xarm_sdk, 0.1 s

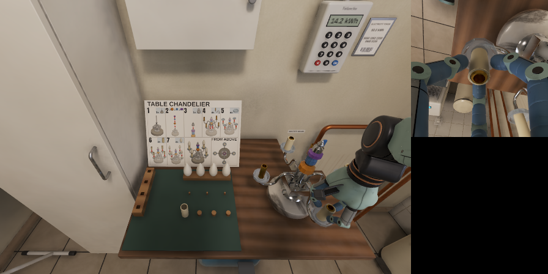R 281 -119 188, 2 -1 -100, 97 -26 2, 32, tips 0 -24 146, 21 12 146, -21 11 146. Base. Head 0 41. Camera 60 210 636, 75 0 -66, 0 -100 0
arm.set_servo_cartesian([281.3, -118.9, 187.6, 179.0, 0.3, 75.0])
arm.set_gripper_position(189)
arm.move_thumb(0.0, -23.9, 146.1)
arm.move_index(20.6, 11.9, 146.1)
arm.move_middle(-20.8, 11.4, 146.1)
base.move(0.0, 0.0, 0.0)
head.move(0.0, 41.0)

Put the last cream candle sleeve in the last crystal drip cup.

arm.set_servo_cartesian([281.4, -118.0, 206.4, 178.9, 0.3, 75.0])
arm.set_gripper_position(203)
arm.move_thumb(0.0, -25.3, 146.1)
arm.move_index(22.1, 12.7, 146.1)
arm.move_middle(-21.6, 12.4, 146.0)
base.move(-0.2, 0.2, 0.0)
